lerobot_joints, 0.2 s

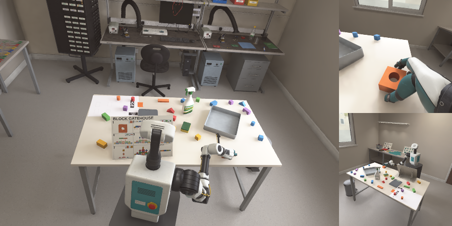R joints 27 18 93 -24 -80 93, 577 -450 24, 53 -7 -85, 5 -99 11, 86, tips 15 -4 124, 24 97 125, 6 97 125, -10 40 66, -22 40 60. Torso joints 230. Base. Camera -584 -120 1256, 77 9 -63, 19 -98 10
{"j1.pos": 27.2, "j2.pos": 17.6, "j3.pos": 93.2, "j4.pos": -24.2, "j5.pos": -79.8, "j6.pos": 92.7, "grip.pos": 90, "thumb_x.pos": 15.1, "thumb_y.pos": -3.7, "thumb_z.pos": 124.3, "index_x.pos": 24.1, "index_y.pos": 97.5, "index_z.pos": 125.4, "middle_x.pos": 6.0, "middle_y.pos": 97.3, "middle_z.pos": 125.3, "ring_x.pos": -10.0, "ring_y.pos": 40.3, "ring_z.pos": 66.2, "little_x.pos": -21.5, "little_y.pos": 39.5, "little_z.pos": 59.9, "t1.pos": 230.0, "forward.pos": 0.0, "left.pos": 0.0, "turn_left.pos": 0.0}

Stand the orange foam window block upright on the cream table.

{"j1.pos": 27.2, "j2.pos": 17.6, "j3.pos": 93.2, "j4.pos": -24.2, "j5.pos": -79.8, "j6.pos": 92.7, "grip.pos": 83, "thumb_x.pos": 15.1, "thumb_y.pos": 2.3, "thumb_z.pos": 124.3, "index_x.pos": 24.1, "index_y.pos": 92.5, "index_z.pos": 125.4, "middle_x.pos": 6.0, "middle_y.pos": 92.3, "middle_z.pos": 125.3, "ring_x.pos": -10.1, "ring_y.pos": 40.3, "ring_z.pos": 66.2, "little_x.pos": -21.3, "little_y.pos": 39.5, "little_z.pos": 60.0, "t1.pos": 230.0, "forward.pos": 0.0, "left.pos": 0.0, "turn_left.pos": 0.0}
